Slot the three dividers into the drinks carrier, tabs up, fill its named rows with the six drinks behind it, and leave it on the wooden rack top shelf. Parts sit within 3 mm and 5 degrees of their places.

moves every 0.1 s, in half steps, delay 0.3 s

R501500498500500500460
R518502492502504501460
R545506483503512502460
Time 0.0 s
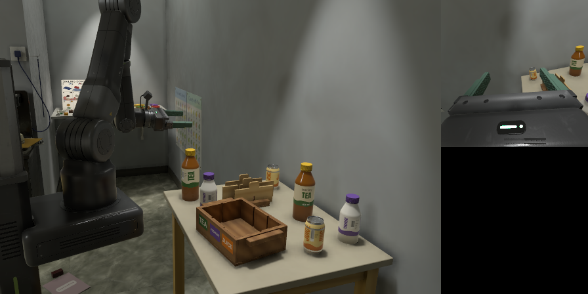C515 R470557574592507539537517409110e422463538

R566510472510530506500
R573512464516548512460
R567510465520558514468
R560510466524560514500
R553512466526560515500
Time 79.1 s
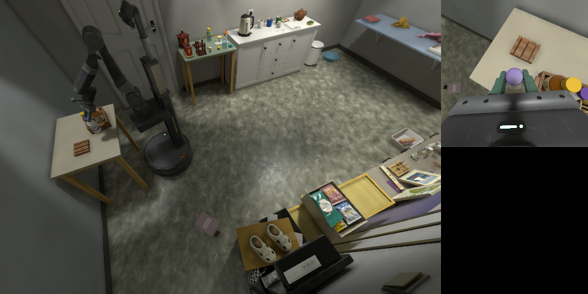C555 R244738481467580449416500554035e317615525

R477414555499520502500
R468438578499518502500
R461458592500518500500
R456472599500518500500
R457482601500516500500
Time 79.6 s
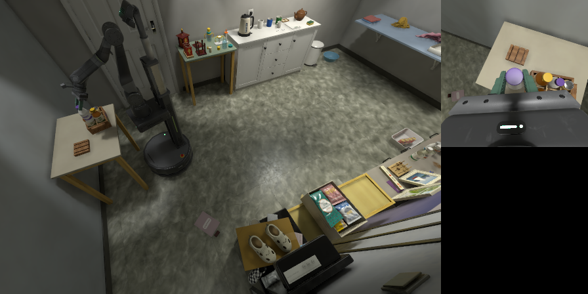C555 R241713488460580455425500566035e340616537

R456490603500516500500
R457500601500518500500
R463530589500520500500
R470562572500520500500
R482590544500518500500
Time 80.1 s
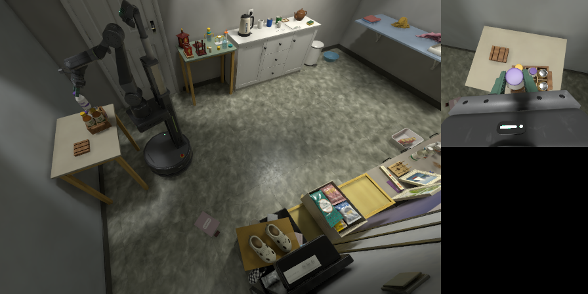C555 R231706515454579461436500577035e340616531

R492604519500516500500
R498608506500510500500
R499604502501506498500
R502584501
R503560499
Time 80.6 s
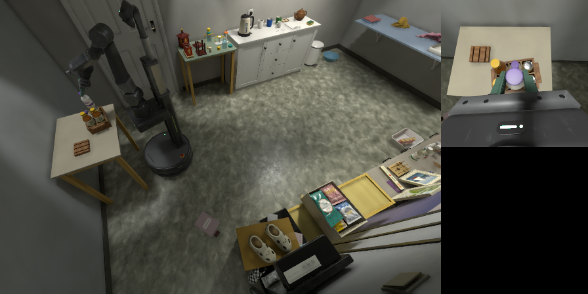C555 R224723531447579469450500586035e323615530

R504530501
R503510499
hold
hold
R503510499
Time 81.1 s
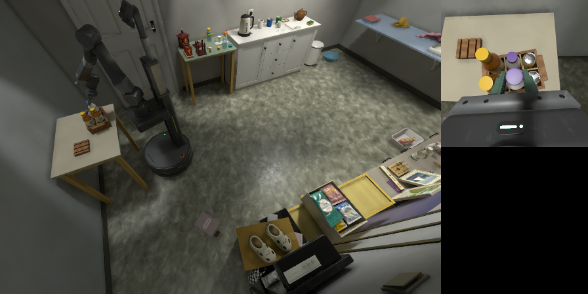C555 R223743531447580471452500588035e303617532

R504526498
R503544499
R503556499
R501560498
R500556500
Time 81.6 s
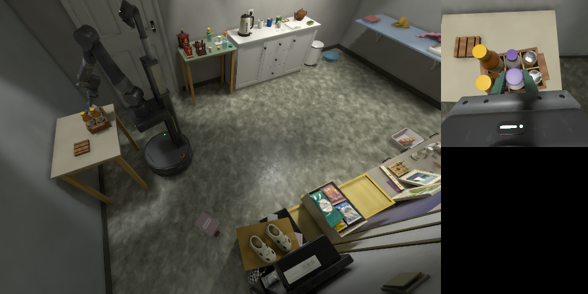C555 R224747531447580471452500588035e300618533

R503540499
R503522499
R504508498
R503502499
hold
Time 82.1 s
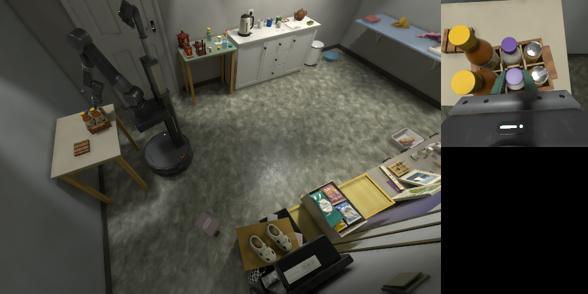C555 R223761531447580471452500588035e283624539

hold
R503498499502500501511
hold
hold
hold
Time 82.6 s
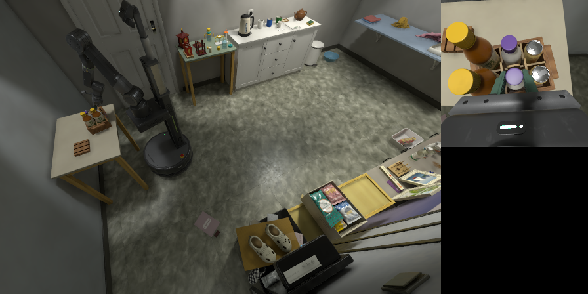C555 R223762531447580471452500588035e281625539

R501500498
hold
R501486498
R503462499
R497442498500492500540
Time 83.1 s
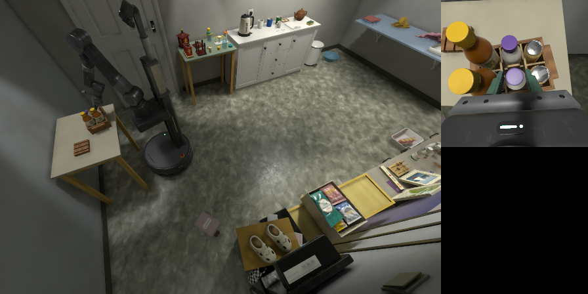C555 R224762531447580471452499588046e281625539

R489428495500478500540
R483434493502462497540
R481454489503446495540
R480472486505438496540
R479484485505436496523
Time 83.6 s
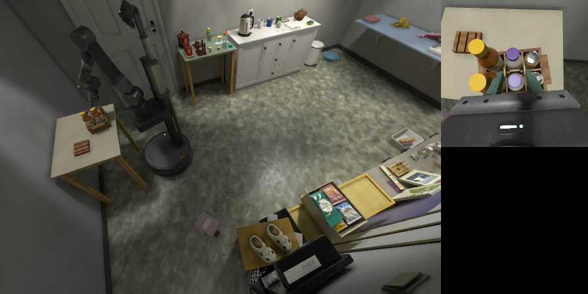C555 R222749531451580465442500581058e292620535

R475490483504434498500
R471498482506434499500
R469502481506436499500
R470504480506436499500
R471506478506436502500
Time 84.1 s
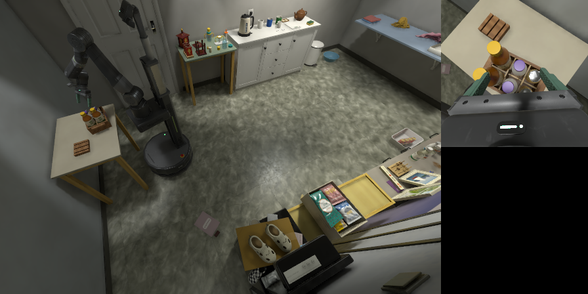C555 R215743527480583448406500535110e286622536

R471506475506436502500
R472504474506436502500
R475506473506436502500
R478508472505436503500
R479510474505436503500
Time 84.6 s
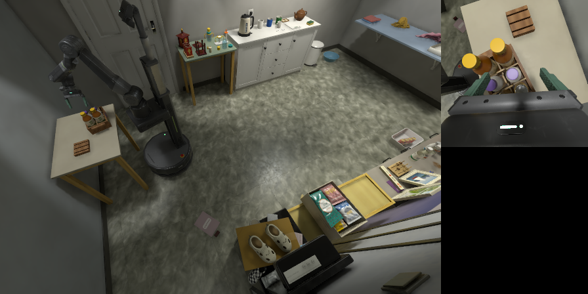C555 R207745521513586451404499474110e269631533

R481514478505436503500
R483518479504436505500
R485524483502436504500
R489528485502436504500
R491534489503436507500
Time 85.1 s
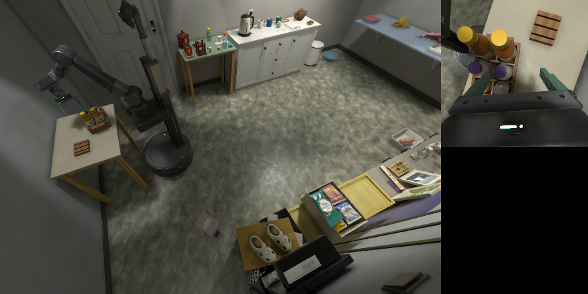C555 R200748514535589471437500423110e256640524

R494538491502436508500
R497544493500436507500
R499550497501436506500
R497556501501436506500
R498562503498436506500
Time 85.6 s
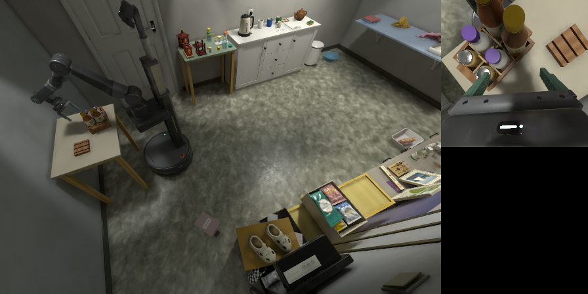C555 R197757511540591497493500400110e249648514

R499574504498444506500
R501586503499456504500
R499584502499472504500
R500568500499488502500
R503542499
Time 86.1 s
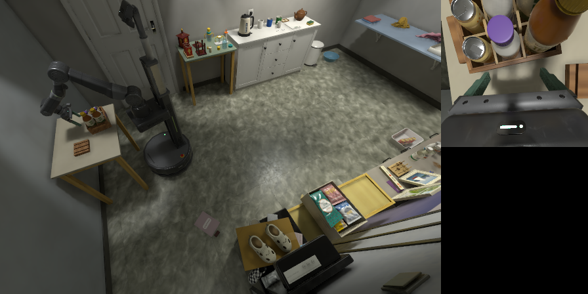C555 R196776511532593518549500413110e245656505

R503518499
hold
hold
hold
hold
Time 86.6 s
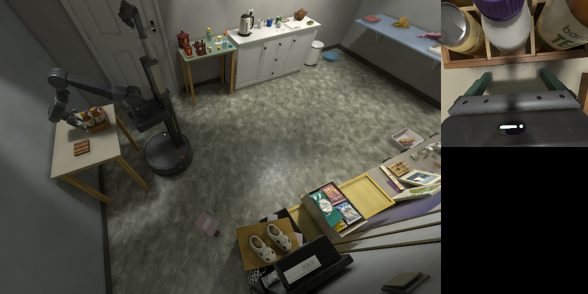C555 R196789512530593520556500417110e239664502

hold
R503496502
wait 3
R509500504
R518500510
R519500511
R518498510
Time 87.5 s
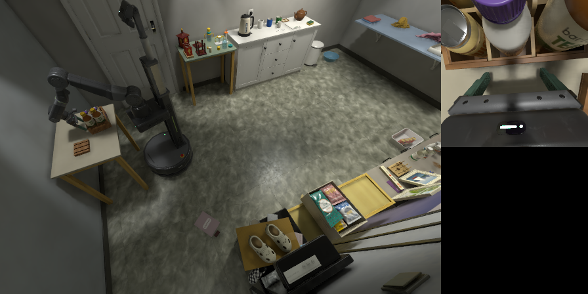C555 R196789512530593520556500417110e239664502

R521498512502500501500
R532500520
R541500526
R547498530
R551500532
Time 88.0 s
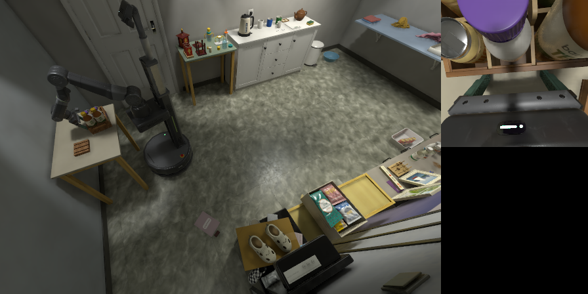C555 R200789514528594520556501417110e241661503

R552500533
R554500535
R559500538
R559502538
R558500535
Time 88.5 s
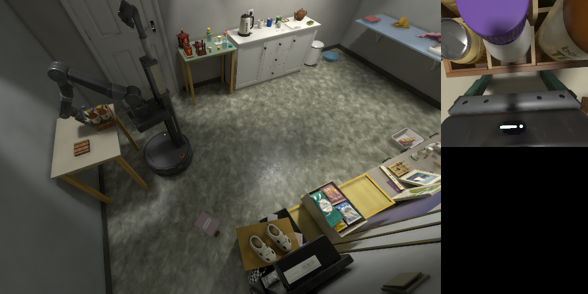C555 R210789521528594520556501417110e244656507

R550500530
R540498523
R514488507
R490472490
R480446484
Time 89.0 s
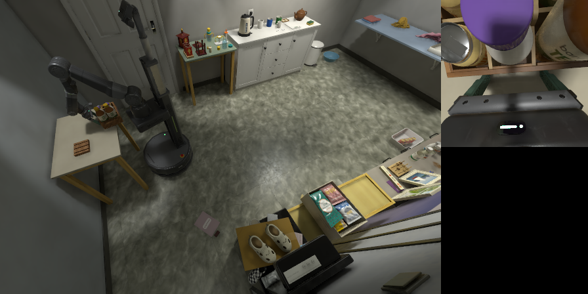C555 R221789529527594519556501417110e247651511

R485422487
R495408494
R501404498
R503406499
R503406499
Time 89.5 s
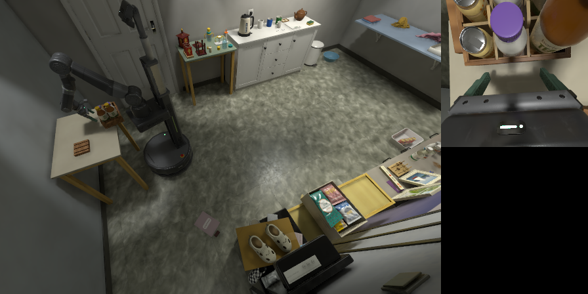C555 R218775527529594520556501417110e252646511

R503406499
R503410499
R504428501
R502448501
R502472501
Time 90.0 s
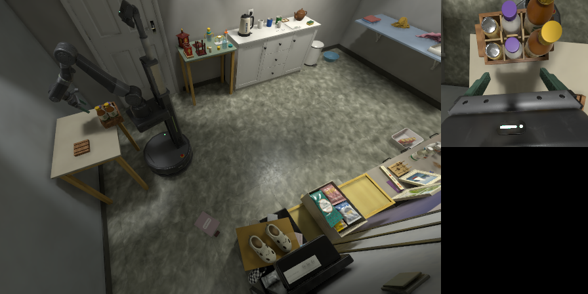C555 R218749527529594520556501417110e268633515

hold
R503498499
hold
hold
B495505495
B486514487
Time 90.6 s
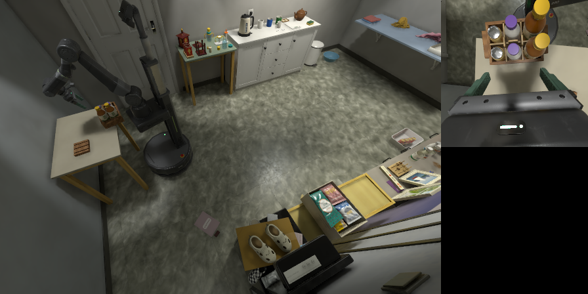C555 R218740527529593520556501417110e274629517

B477523479
B469532472
B463538466
B459543462
B458544460
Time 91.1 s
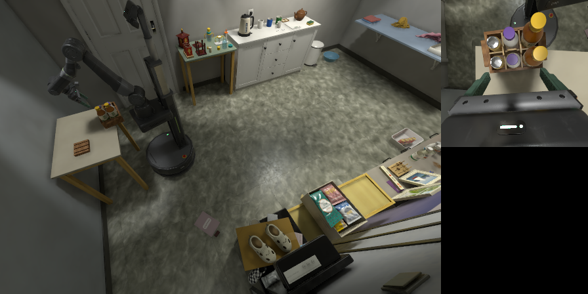C555 R228740531530593519552501415110e282628518

B459544460
B461541463
B465536467
B472529474
B481520481
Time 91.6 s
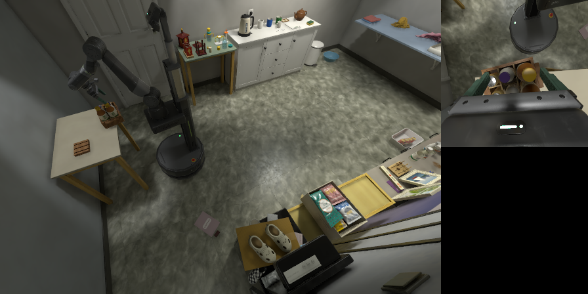C555 R260740542533593514539501408110e310628521

B490510490
hold
hold
hold
hold
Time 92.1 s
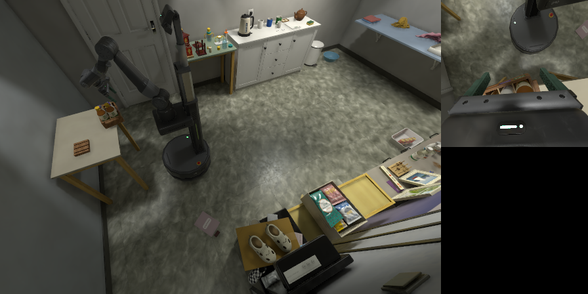C555 R277740546533594512532501405110e328628521

hold
R506504494486504491492
R512510489471510481500
R517522489458514475500
R519532488449518471500
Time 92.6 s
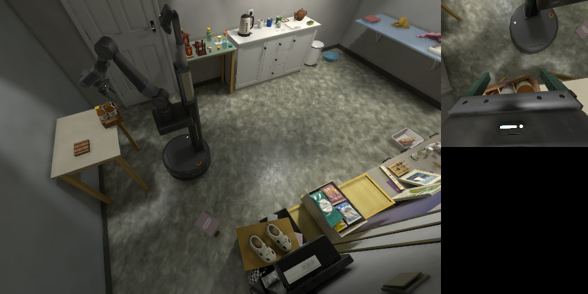C555 R276740546534593511532499405110e327629521

R518540490443520474500
R518544491441522480500
R513544494441526486500
R508544496443530488500
R503544499445532494500
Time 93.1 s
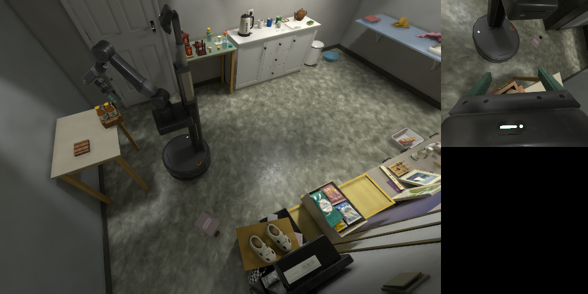C555 R280748543553577465512452413102e314639533

R500544500446534498500
R497542501446538502500
R495544502449540506500
R494544506454544509500
R493542508457546513500
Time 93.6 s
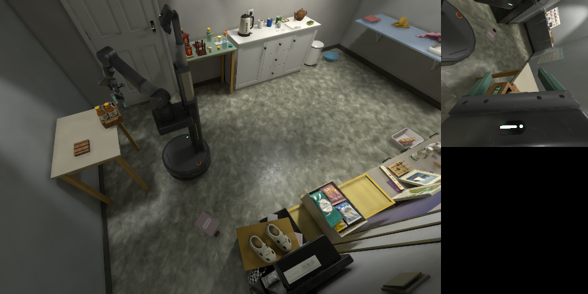C555 R281761542539541418487414451102e301658555

R493542508461550516500
R492544510465552515500
R492544512469554517500
R489542513473556518500
R490540511477560517500
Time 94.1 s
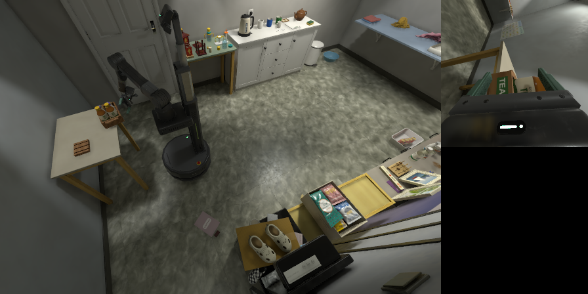C555 R278773544496503400487401498102e299680577

R488538509481560517500
R489532507487562514500
R489528507489562513500
R490524505493564513500
R488522504497562509500
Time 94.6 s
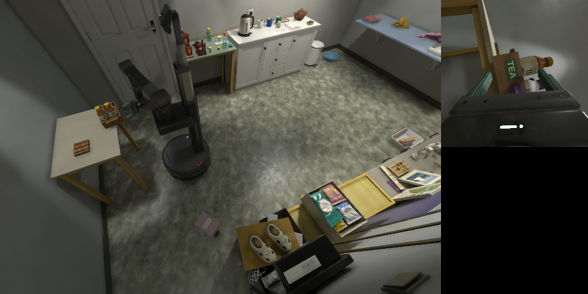C555 R275784548446476419510403522102e304702594

R485514501500550506500
R480506495501538503500
R487502495502520501500
R496500499500506500500
hold
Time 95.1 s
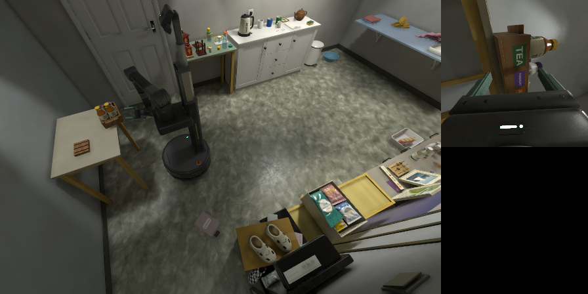C555 R271790549415467458529406515102e305719597

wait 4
R501500498
hold
hold
R501498498
hold
R491494495
R473488486
R460482482
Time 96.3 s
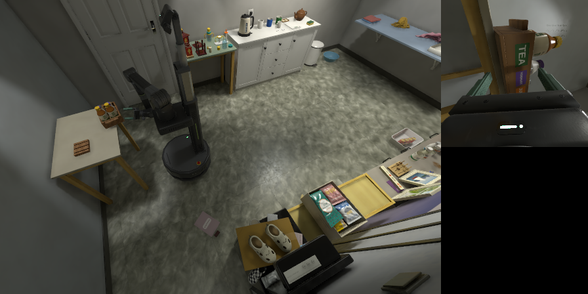C555 R270790549413467463530406513102e303720596

R454480480
R458480481
R465482484
R473486486
R480488491
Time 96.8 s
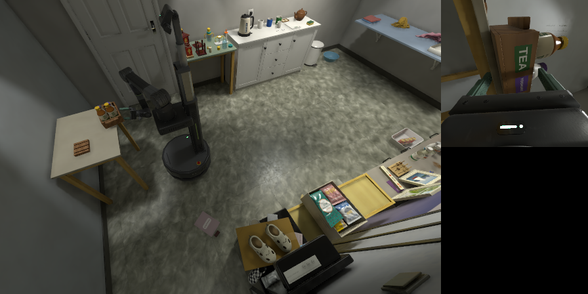C555 R262787545413467463530406513102e298716589

R487490493
hold
R501498498
R503498499501500503460
R501498498501500503460
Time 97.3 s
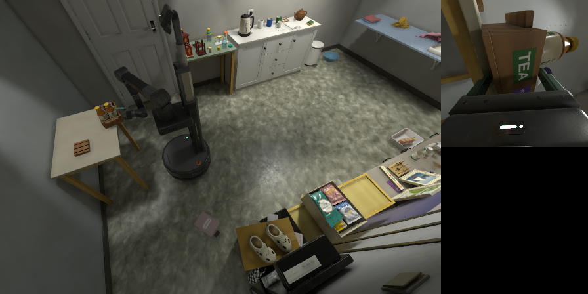C555 R254784542413467463530406513102e293711583

R501500498500500500460
R501498498500500500460
R502492501499500502490
R500492500499500504490
R500490500498500506490
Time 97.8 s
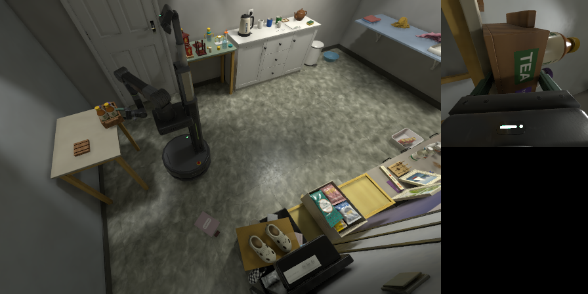C555 R254784542413468463530405512090e293712583

R500488500497500509500
R500482500496500511500
R502478501495500513500
R502470501
R502460501
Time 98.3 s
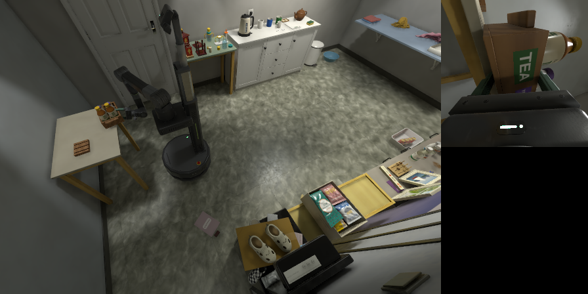C555 R254784542412470463528405512088e294711583

R501454498495500513500
R499440497496500511500
R499436497499500510500
R500442500497500516500
R500456500495500515500
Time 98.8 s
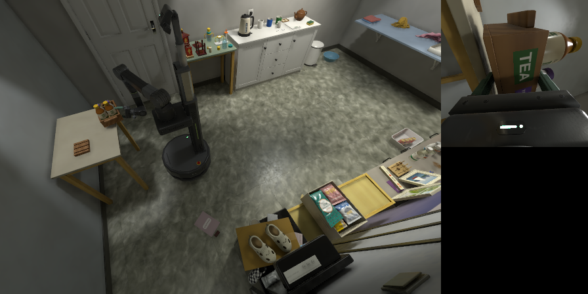C555 R254779542412471463527404512088e294706583

R501468498
hold
hold
hold
hold
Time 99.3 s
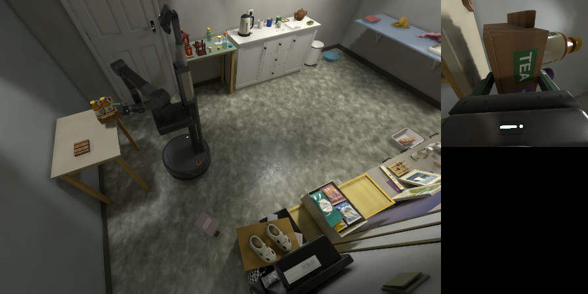C555 R254770542412470463527404512088e296695582

hold
B499501502
B497503507
B492506514
B487510521
B483514528
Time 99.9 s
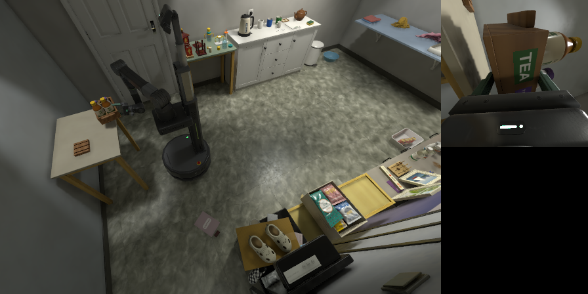C555 R254770541412471463527404512088e296695581

R503484499 B479518535
R501486498497500512500 B475521542
B471523548
B467525553
B463528559
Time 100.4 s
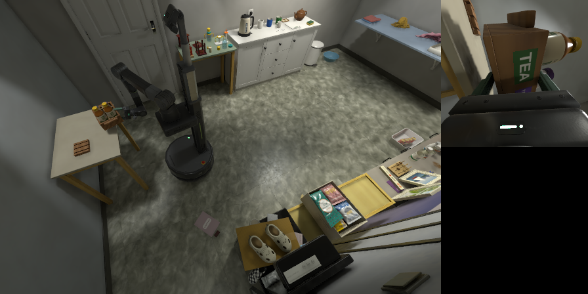C555 R264770524416471454526404515088e301695570

B460530564
B458532569
B455533572
R502484501491500514500 B453535576
B451536579
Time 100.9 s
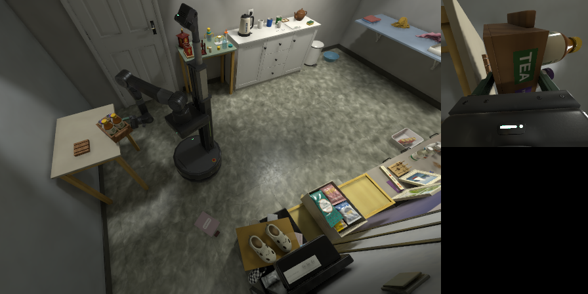C555 R293770491429471436522404519088e317695545

B450537581
B449537582
B449538582
R503486501489500509500 B448538583
B448538583
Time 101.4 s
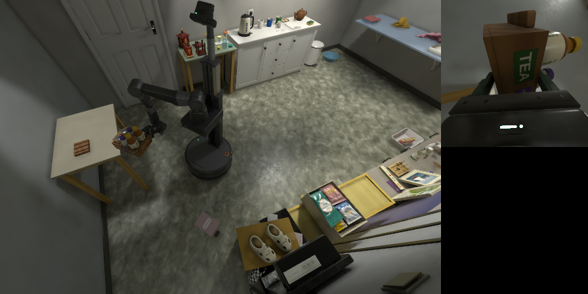C555 R340770458451470418516405525088e347695517

B449537582
B451536580
R500484500489500506500 B452536577
B454535574
R500484502 B456533571
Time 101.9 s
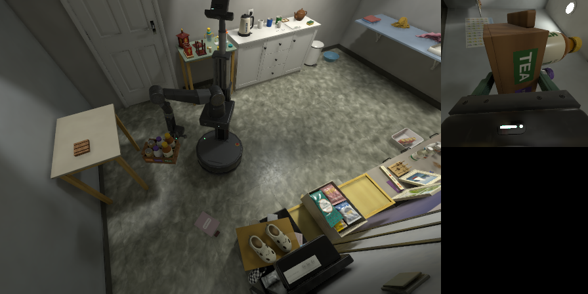C555 R399770440479470407508405529088e387695499

B459530567
B462529562
B465527557
R502484502488500500500 B469524551
R502484502 B473521545
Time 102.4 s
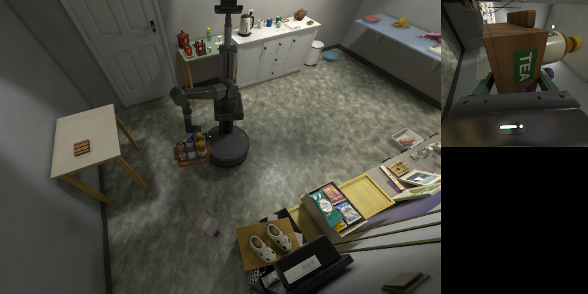C555 R452770440506471405501404529088e425695493

B477519539
B480516532
B485512525
B489509518
B494506511
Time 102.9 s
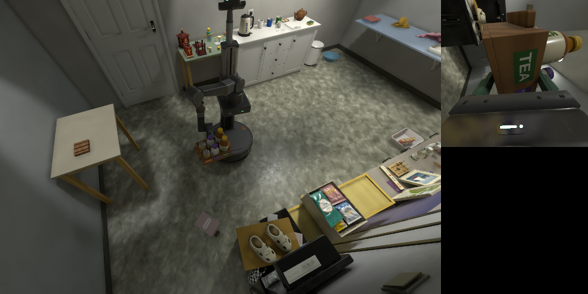C555 R485770448523472407496404528088e451695496

R502484500488502498500
hold
R500484500486500497500
R502484502483500494500
R502484502481500492500
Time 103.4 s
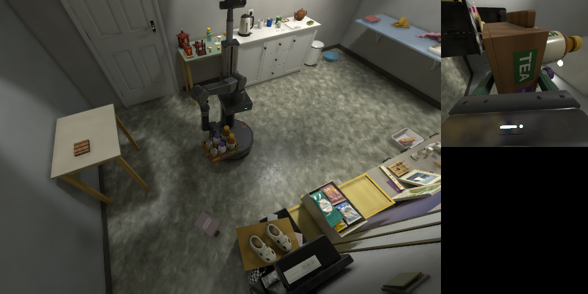C555 R494770451527472408495404527088e460694498

hold
hold
R502484502486500497500
R502484502485500495500
R502484500
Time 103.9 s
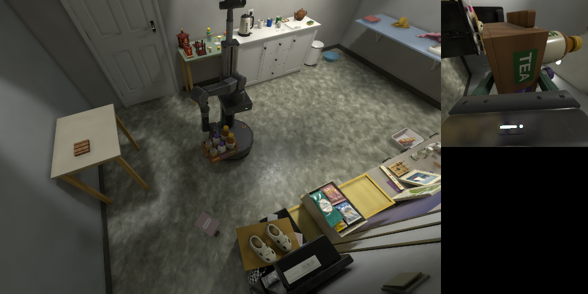C555 R494770450526469408493405530088e460696497

R502490500488500499500
B501502500
R502486502488500498500 B502506500
R502482500 B504511499
B506516499
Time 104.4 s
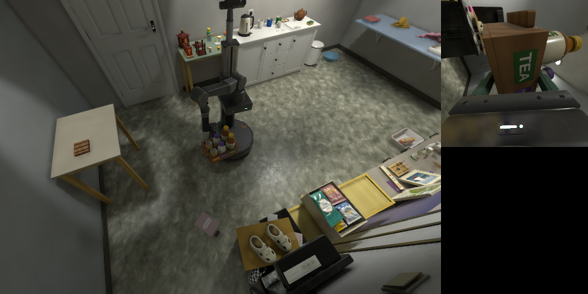C555 R494771451526469409493405530088e460697497

B508520499
B509524500
B510528499
B511532499
B513536498
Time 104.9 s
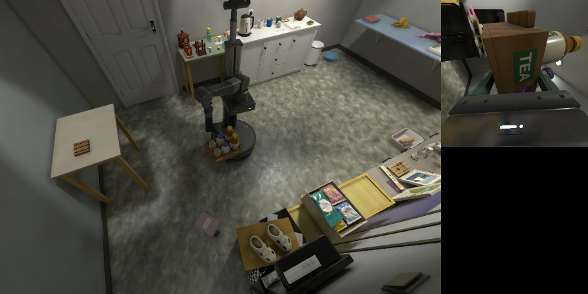C555 R502771450526469408493405530088e467697496

B514539498
B516543498
B517546499
B518550498
B519552498
